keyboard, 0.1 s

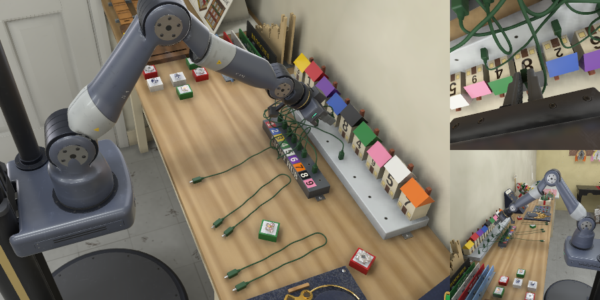R 278 879 1028, 69 70 20, -28 0 96, 11. Base. Camera 1848, 0 70 72, 100 0 0

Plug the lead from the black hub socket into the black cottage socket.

> x11
